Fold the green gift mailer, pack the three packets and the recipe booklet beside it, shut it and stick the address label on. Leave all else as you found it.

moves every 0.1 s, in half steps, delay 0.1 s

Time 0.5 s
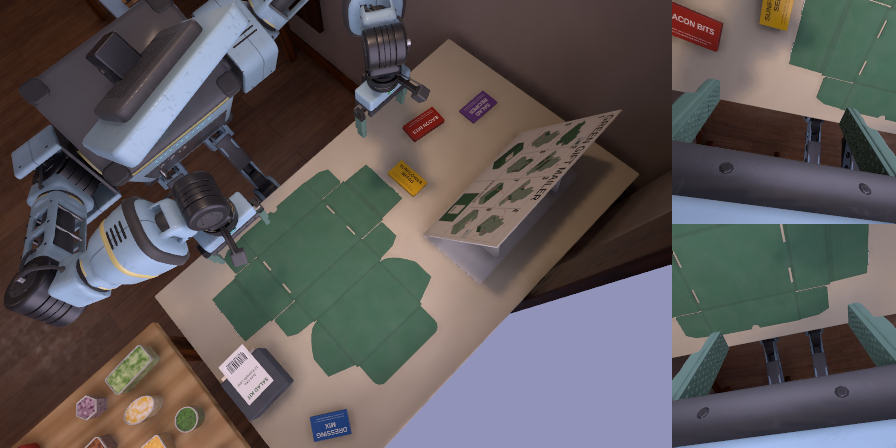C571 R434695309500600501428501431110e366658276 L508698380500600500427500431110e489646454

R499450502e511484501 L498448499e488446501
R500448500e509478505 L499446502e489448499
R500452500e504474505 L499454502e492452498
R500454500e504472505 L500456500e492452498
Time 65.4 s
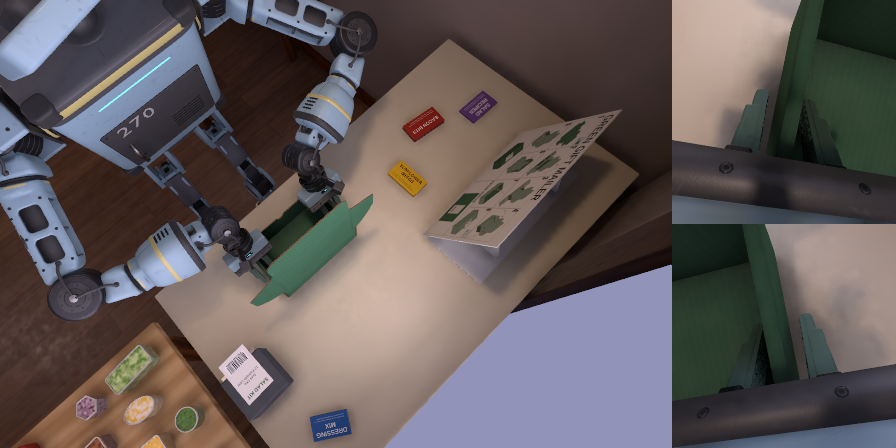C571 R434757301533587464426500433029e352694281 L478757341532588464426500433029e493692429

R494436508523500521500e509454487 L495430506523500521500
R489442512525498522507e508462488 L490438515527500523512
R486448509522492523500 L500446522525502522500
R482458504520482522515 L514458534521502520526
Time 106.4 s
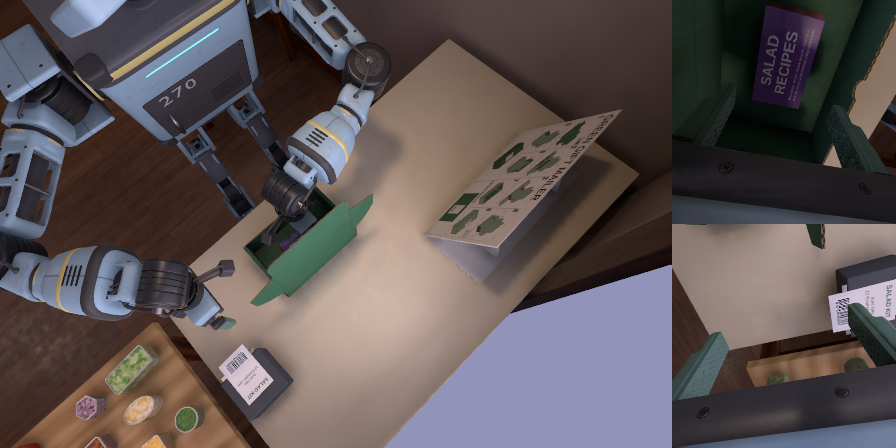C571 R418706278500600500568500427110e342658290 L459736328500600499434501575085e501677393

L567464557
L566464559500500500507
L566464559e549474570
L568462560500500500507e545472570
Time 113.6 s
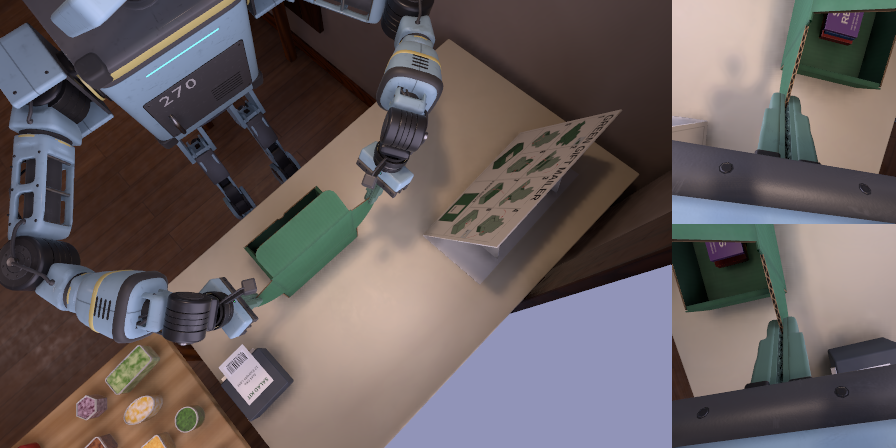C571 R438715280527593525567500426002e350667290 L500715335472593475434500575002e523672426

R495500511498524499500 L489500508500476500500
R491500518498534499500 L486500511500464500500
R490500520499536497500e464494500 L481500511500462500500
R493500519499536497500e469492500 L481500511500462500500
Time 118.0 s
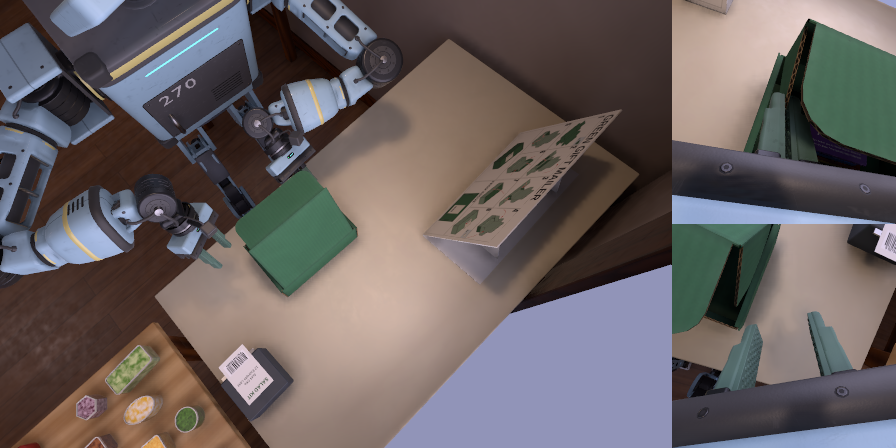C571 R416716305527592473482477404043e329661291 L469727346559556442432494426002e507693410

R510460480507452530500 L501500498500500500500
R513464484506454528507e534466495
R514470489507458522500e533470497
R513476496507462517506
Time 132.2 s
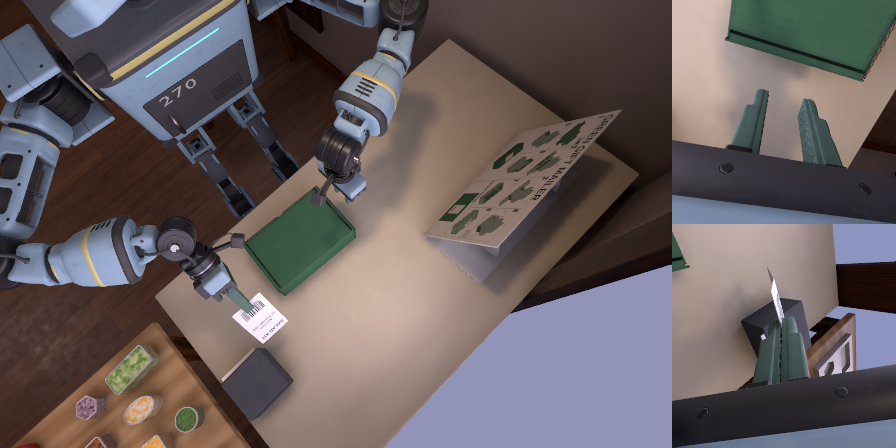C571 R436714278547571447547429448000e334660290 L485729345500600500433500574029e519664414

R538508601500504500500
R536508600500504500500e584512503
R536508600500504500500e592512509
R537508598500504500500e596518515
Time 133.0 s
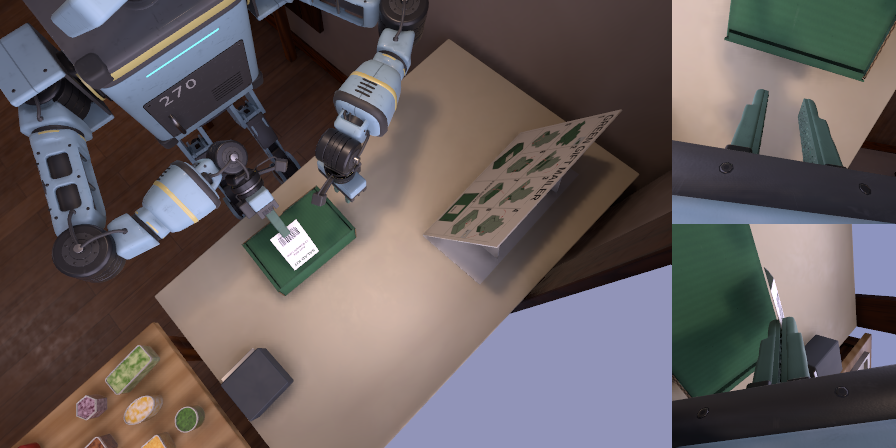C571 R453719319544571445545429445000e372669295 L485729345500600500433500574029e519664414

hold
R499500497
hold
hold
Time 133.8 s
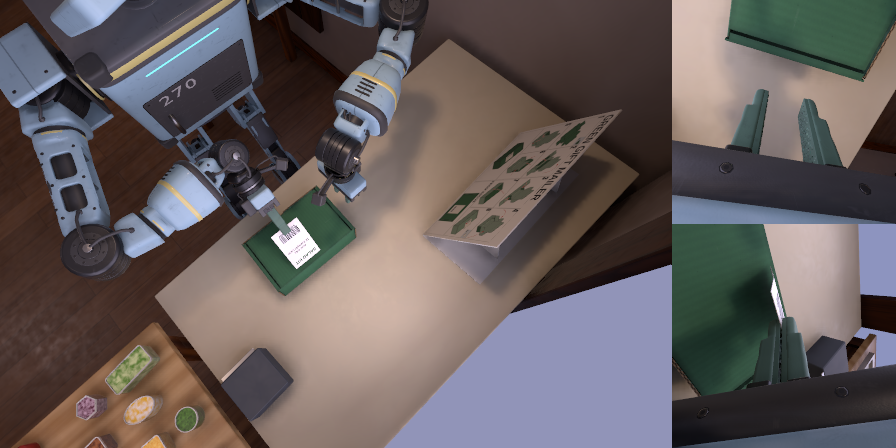C571 R451724321544571445545429445000e374671296 L485729345500600500433500574029e519663414

R484532519
R485532520
R486534518
R486536518e504520506
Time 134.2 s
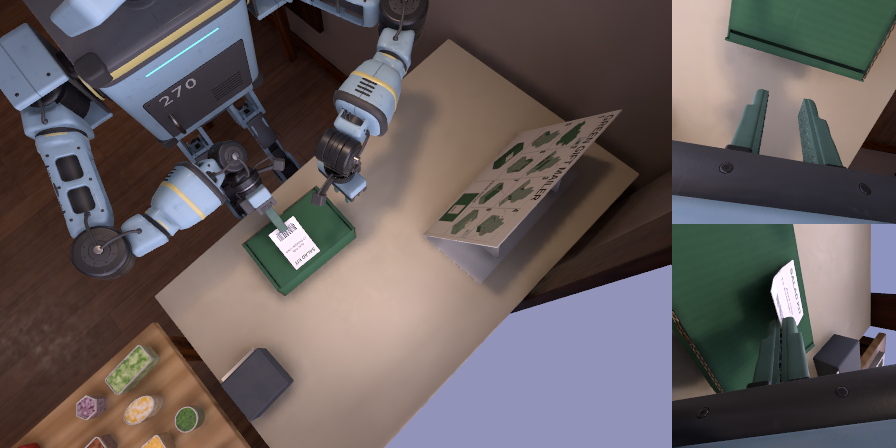C571 R447731324544571445545429445000e374677297 L485729345500600500433500574029e519663414

R488536514e504518506
R492534512500500500514e502520505
R495522506
hold
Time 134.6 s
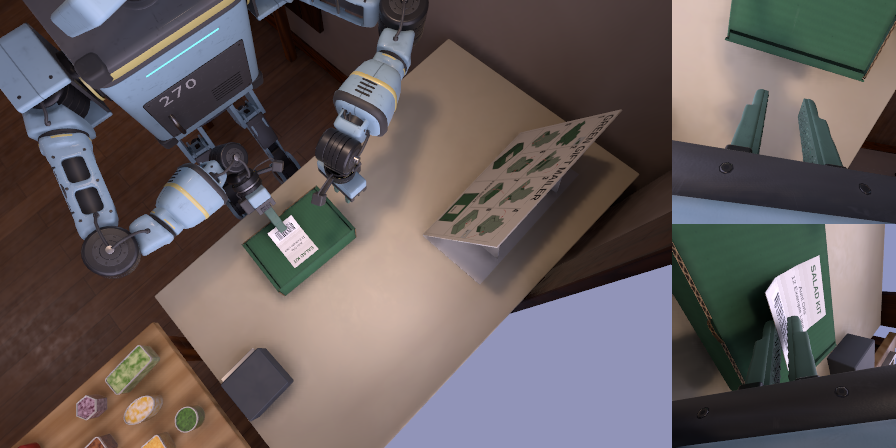C571 R445738327544571445545429445014e374681298 L485729345500600500433500574029e519664414

hold
hold
hold
R499498502
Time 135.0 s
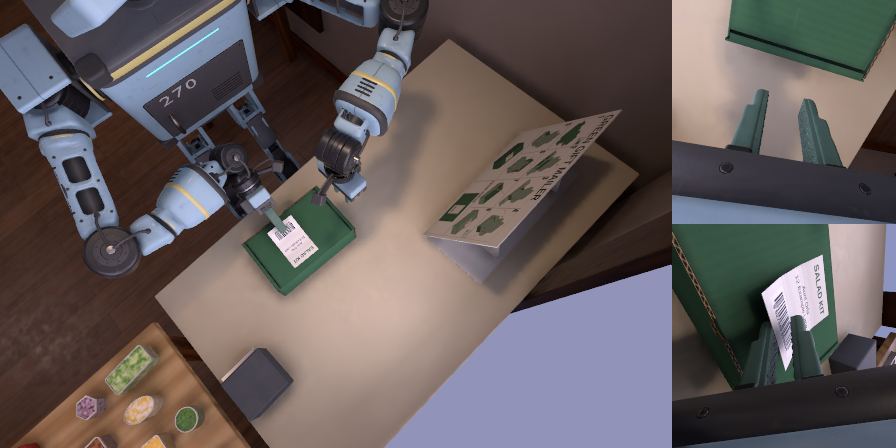C571 R445739327544571445545429445014e374682299 L485729345500600500433500574029e519664414

R489486512
R478474520502500501500
R466472505505500503500
R455476482508500506500 L496502495
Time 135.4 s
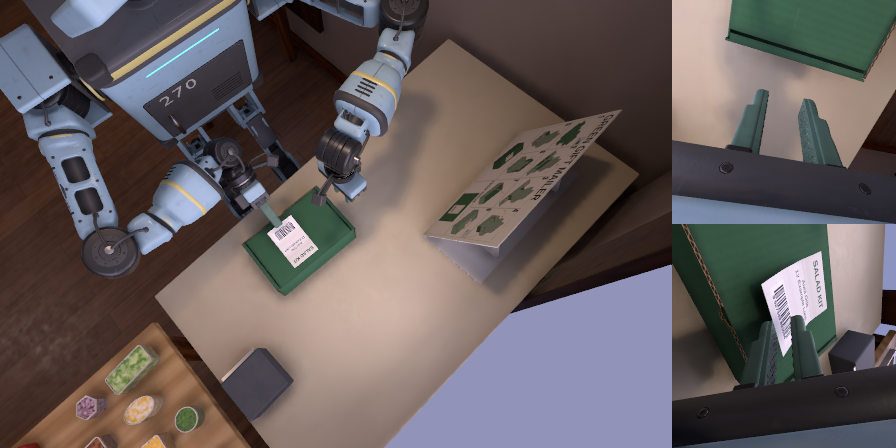C571 R442735330544571446545430445014e374681298 L485729345500600500433500574029e519664414

R444480456512500511500e422460469 L470508471500502500500
R437484434516500513500e396450467 L444516447500506500500
R431486424518502514500e381448473 L432518436500506500500
R428486425520502515500 L432520436500506500500
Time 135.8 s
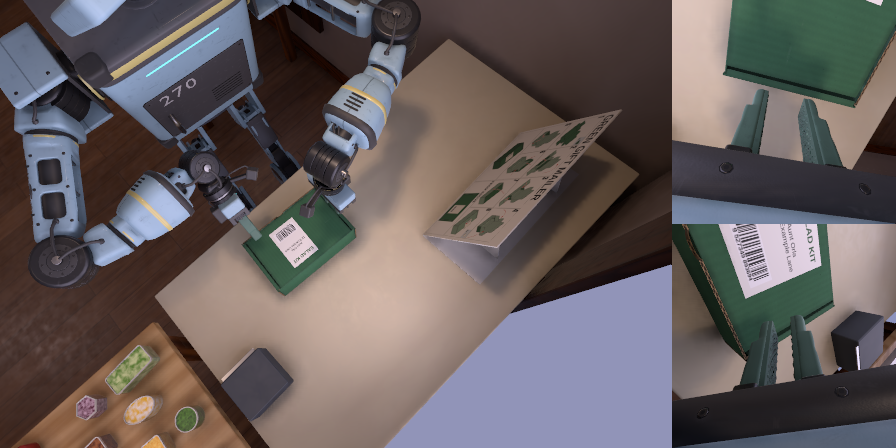C571 R429731319538580453550440438014e357673292 L477732337500600500435500576029e515665407

R432482427520500515500 L435518435500506500500
R432484427517500515500 L438518441500504500500
R432484427517500515500 L460510464
R436484431518500514500
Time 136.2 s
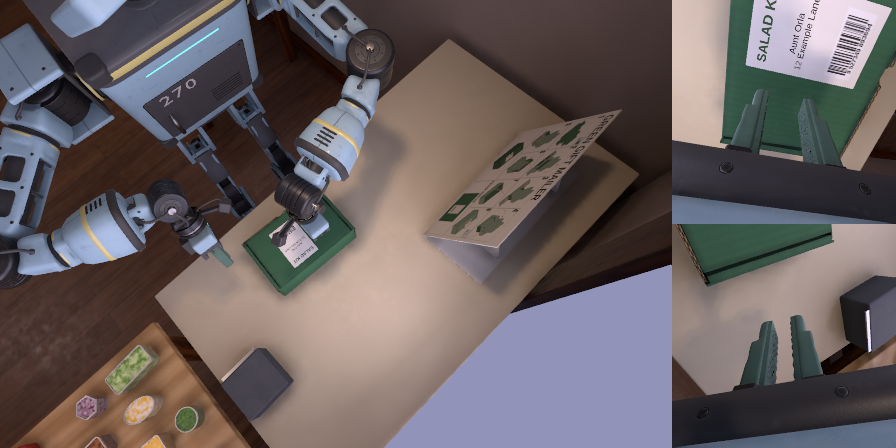C571 R414727302528589465556455431014e332664291 L463735324500600500437499578029e502669392

R463490458512500508500
R489498487 L502500501
L500502500500502500500
R500500500
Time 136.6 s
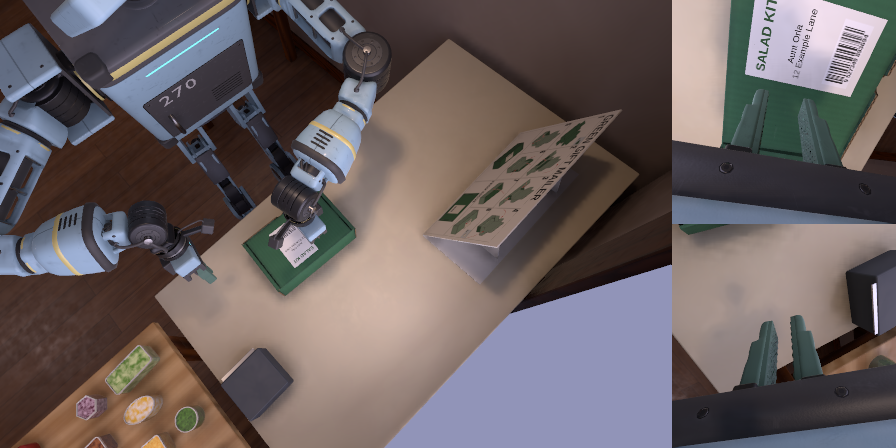C571 R407725295524593471558463428014e320660294 L463735324500600500437500578029e500669390

L500500500
L497500496e497492496
L480508478
L459518461
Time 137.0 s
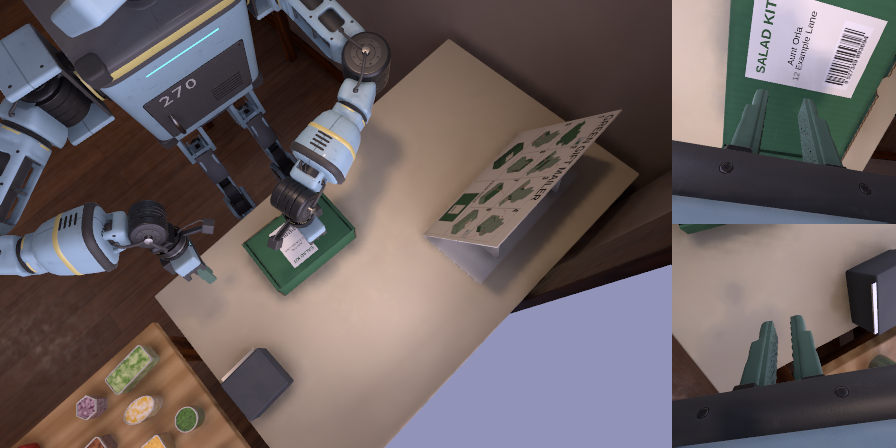C571 R407725295524593471558463428014e320660294 L462736323500600500438500578029e500669390

L460528464
L474532476
L489532490
L496520500
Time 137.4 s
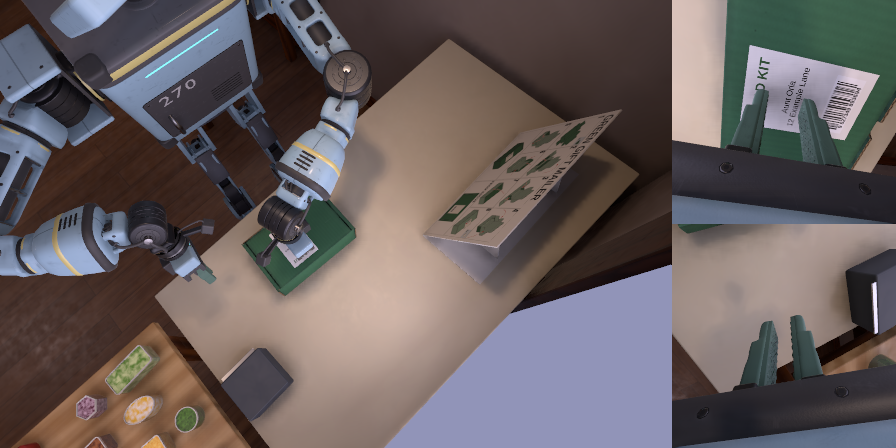C571 R407725295524593471558463428014e320660294 L454742316500600500438500578029e491672383

L491494513
L479480527
L474488534
L473506535e510498507
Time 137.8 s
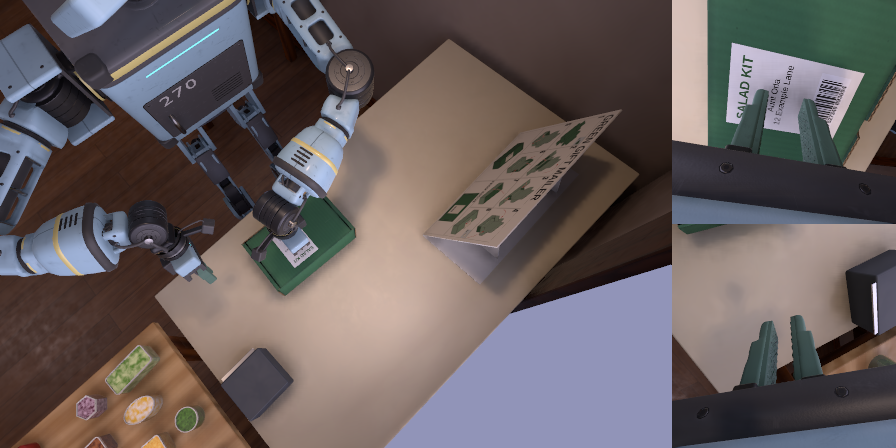C571 R407725295524593471558463428014e320660294 L452740320500600500438500578029e492672384

L484520523
L495520506
L500514500
hold
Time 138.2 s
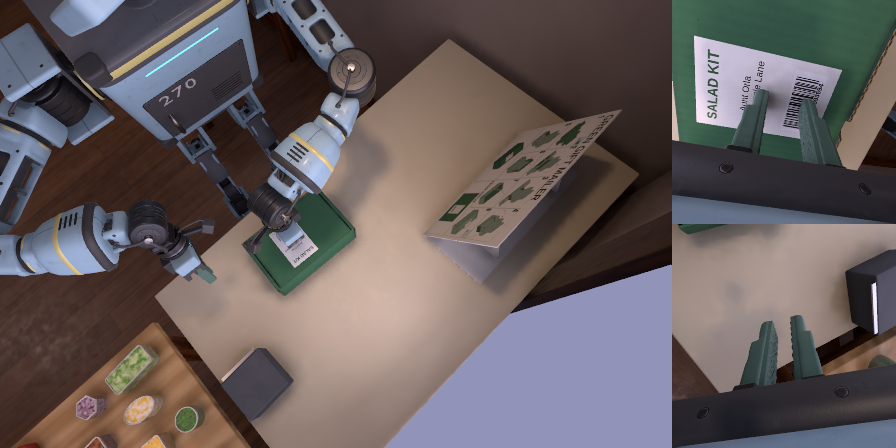C571 R407725295524593471558462428014e320660294 L449743324501600500438501578029e493673385

hold
hold
R501500498500500500540 L505472503502500501507
R501500498500500500540 L517436506501500503540
R500498500500500500540 L536420509499500502536
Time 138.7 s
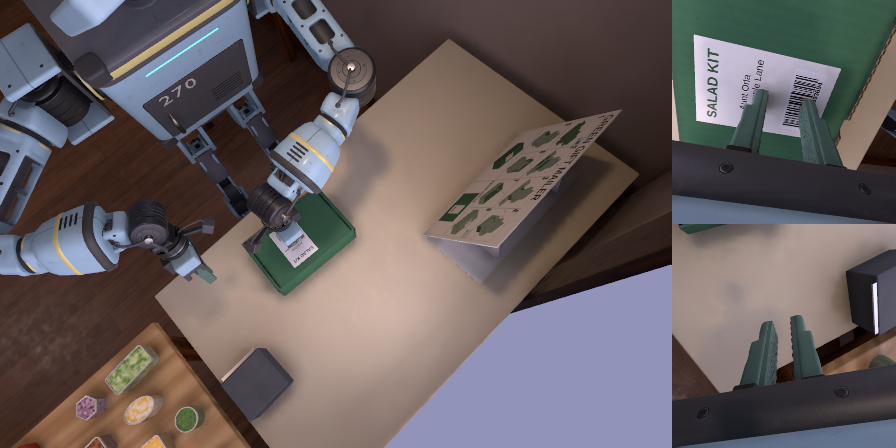C571 R407726295524593471558463428018e320660294 L449741324501600500438500578036e494672385

R499498502500500500540 L551430519500500500540
R500500500500500500540 L559434521500500500540e543456534
R501500498500500500540 L556440518500500500531
R500500500500500500534 L535462511
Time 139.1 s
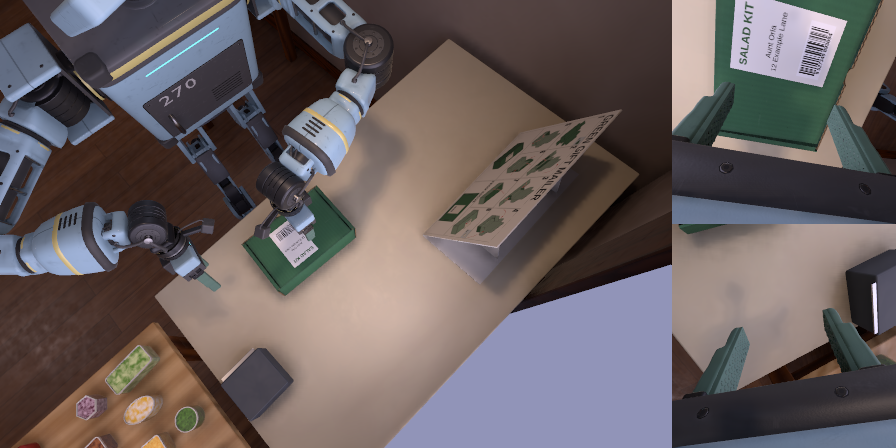C571 R407725295524593471558463428076e320660294 L459725328500600500438500578093e503663392

hold
hold
hold
hold
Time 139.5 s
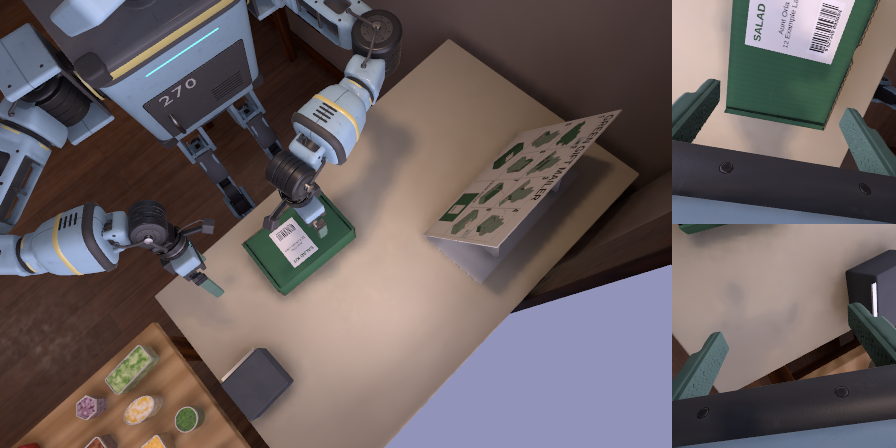C571 R407725295524593471558463428110e320660294 L463720329500600500438500578110e505660394

hold
hold
hold
hold
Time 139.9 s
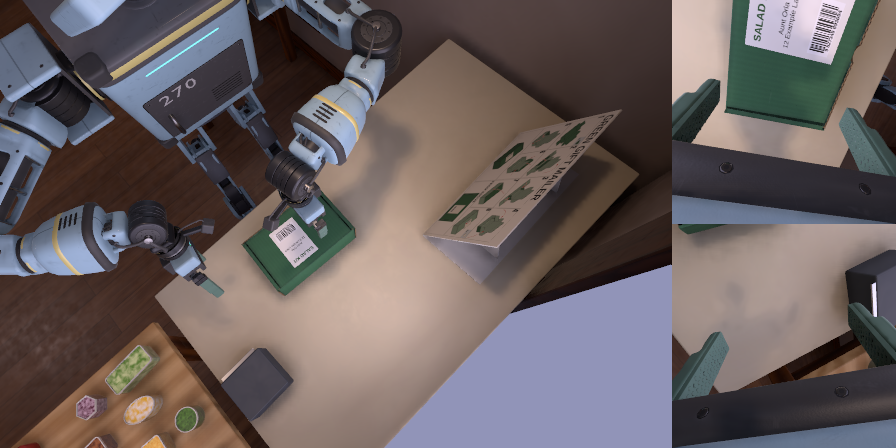C571 R407725295524593471558463428110e320660294 L463720329500600500438500578110e505660394

hold
hold
hold
hold
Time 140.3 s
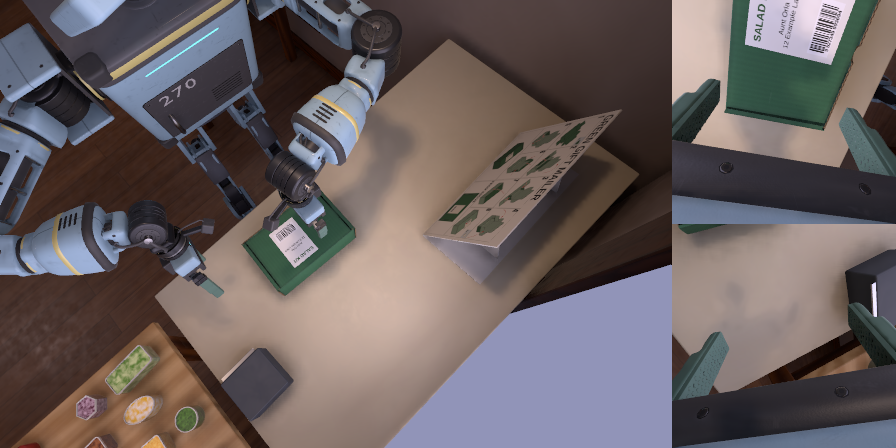C571 R407725295524593471558463428110e320660294 L463720329500600500438500578110e505660394

done
